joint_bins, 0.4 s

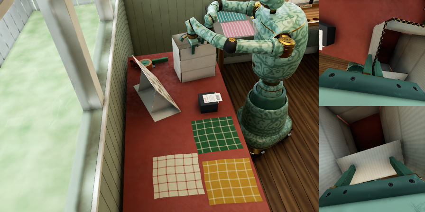R joints 98 33 -81 109 119 -114 105, 491 -109 212, 20 4 -98, 14 -99 -1, 100. L joints 106 2 -83 53 133 -120 103, 589 12 253, 1 -3 -100, 17 -98 4, 3. Torso joints 294. Base. Camera 744 1640 1353, 6 -72 -70, -99 3 -11

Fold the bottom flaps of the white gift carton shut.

123 129 128 130 122 130 124 232 128 128 128 128 128 128 128 0 128 128 128 128
